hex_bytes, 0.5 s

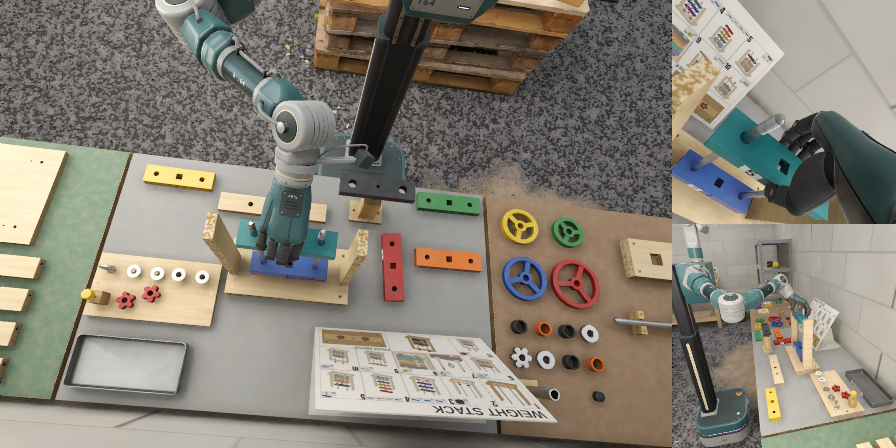R -21 639 202, -15 99 -3, -6 -4 -100, 42, tips 15 18 124, 22 76 126, 4 76 126, -12 76 122, -28 72 109. Base. Camera 933, 10 93 34, 99 -10 0

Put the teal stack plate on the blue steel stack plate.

8C47C3D5E800800800B72800800800800800800800800800800800800800800800800800800
